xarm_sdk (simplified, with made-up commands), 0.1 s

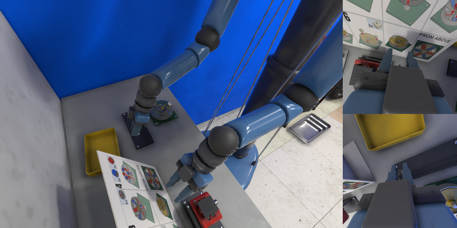R 632 -32 89, 39 1 -92, -21 -97 -10, 17. L 591 262 126, 61 6 -79, 9 -100 -1, 40. Base. Camera 681 405 681, -29 -58 -76, -90 43 1
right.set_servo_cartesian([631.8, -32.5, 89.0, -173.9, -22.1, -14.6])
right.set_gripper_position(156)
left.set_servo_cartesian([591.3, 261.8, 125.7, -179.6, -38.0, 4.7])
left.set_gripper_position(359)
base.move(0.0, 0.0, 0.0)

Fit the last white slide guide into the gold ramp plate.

right.set_servo_cartesian([611.9, -46.7, 97.8, -176.3, -16.4, -33.4])
right.set_gripper_position(74)
left.set_servo_cartesian([591.3, 261.6, 125.8, -179.6, -38.0, 4.7])
